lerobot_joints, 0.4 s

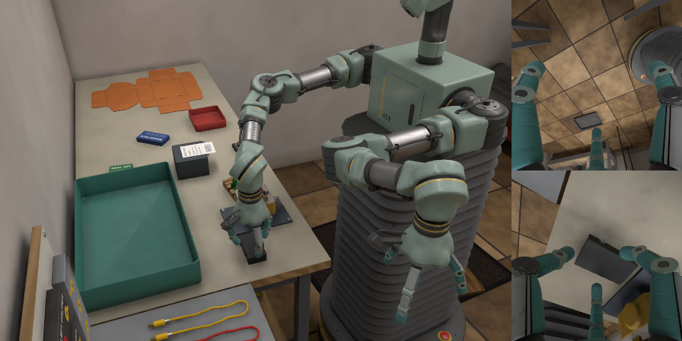R joints 91 2 -108 63 -106 88 -48, 579 35 51, -1 1 -100, -13 -99 -1, 70, tips 0 -43 146, 37 22 147, -38 22 147. L joints 88 -9 69 105 31 142 119, 425 459 217, 0 0 -100, 0 -100 0, 142, tips 0 82 147, 71 -41 147, -71 -41 147. Torso joints 342. Base. Camera 942 894 903, -34 -76 -55, -90 43 -4
{"right_j1.pos": 91.1, "right_j2.pos": 1.6, "right_j3.pos": -107.7, "right_j4.pos": 63.3, "right_j5.pos": -106.3, "right_j6.pos": 87.6, "right_j7.pos": -47.7, "right_grip.pos": 49, "right_thumb_x.pos": 0.0, "right_thumb_y.pos": -42.6, "right_thumb_z.pos": 146.1, "right_index_x.pos": 37.3, "right_index_y.pos": 22.0, "right_index_z.pos": 146.6, "right_middle_x.pos": -37.7, "right_middle_y.pos": 21.7, "right_middle_z.pos": 146.9, "left_j1.pos": 88.1, "left_j2.pos": -9.3, "left_j3.pos": 69.0, "left_j4.pos": 105.0, "left_j5.pos": 31.4, "left_j6.pos": 142.4, "left_j7.pos": 118.5, "left_grip.pos": 100, "left_thumb_x.pos": 0.0, "left_thumb_y.pos": 82.0, "left_thumb_z.pos": 146.6, "left_index_x.pos": 71.1, "left_index_y.pos": -41.0, "left_index_z.pos": 146.5, "left_middle_x.pos": -71.1, "left_middle_y.pos": -41.0, "left_middle_z.pos": 146.5, "t1.pos": 341.5, "forward.pos": 0.0, "left.pos": 0.0, "turn_left.pos": 0.0}

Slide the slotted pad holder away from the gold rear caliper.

{"right_j1.pos": 96.8, "right_j2.pos": 5.4, "right_j3.pos": -105.9, "right_j4.pos": 69.5, "right_j5.pos": -105.2, "right_j6.pos": 92.0, "right_j7.pos": -36.8, "right_grip.pos": 79, "right_thumb_x.pos": 0.0, "right_thumb_y.pos": -65.3, "right_thumb_z.pos": 146.7, "right_index_x.pos": 56.4, "right_index_y.pos": 32.6, "right_index_z.pos": 146.7, "right_middle_x.pos": -56.5, "right_middle_y.pos": 32.3, "right_middle_z.pos": 147.0, "left_j1.pos": 88.1, "left_j2.pos": -9.3, "left_j3.pos": 69.0, "left_j4.pos": 105.1, "left_j5.pos": 31.4, "left_j6.pos": 142.4, "left_j7.pos": 118.5, "left_grip.pos": 100, "left_thumb_x.pos": 0.0, "left_thumb_y.pos": 82.0, "left_thumb_z.pos": 146.6, "left_index_x.pos": 71.1, "left_index_y.pos": -41.0, "left_index_z.pos": 146.5, "left_middle_x.pos": -71.1, "left_middle_y.pos": -41.0, "left_middle_z.pos": 146.5, "t1.pos": 341.5, "forward.pos": 0.0, "left.pos": -0.2, "turn_left.pos": 0.0}
